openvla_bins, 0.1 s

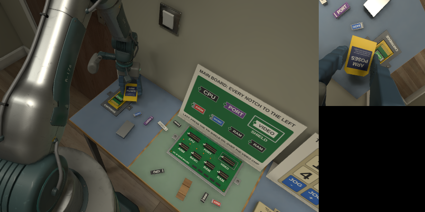R -151 -66 996, -11 67 74, -99 -11 -6, 57. Camera 868, 7 -55 -83

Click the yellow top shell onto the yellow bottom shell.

121 126 129 124 137 149 133
